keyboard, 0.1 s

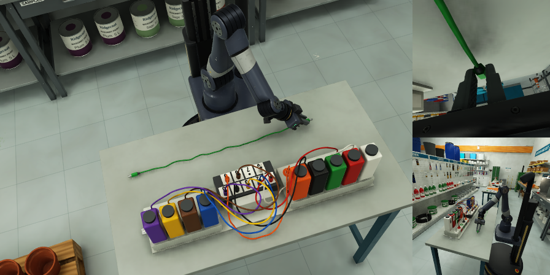R 259 1398 970, 67 72 19, -29 1 96, 15. Base. Camera 1443, -8 83 54, 100 10 0

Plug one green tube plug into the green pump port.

> a1 r10 s4 k3 q3 j2 x15
